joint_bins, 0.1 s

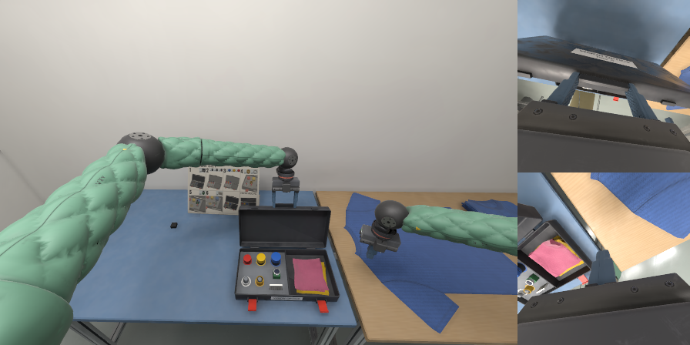R joints 81 73 -105 122 -106 72 -108, 590 -404 187, 0 0 -100, -34 -94 0, 0. L joints 89 14 -105 82 105 -81 -115, 779 -98 256, -27 0 -96, 1 -100 -1, 80. Torso joints 860. Base. Camera 156 -4 838, 83 2 -56, 2 -100 0

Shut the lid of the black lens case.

128 128 128 128 128 128 128 0 130 130 127 137 121 132 136 162 129 128 128 128
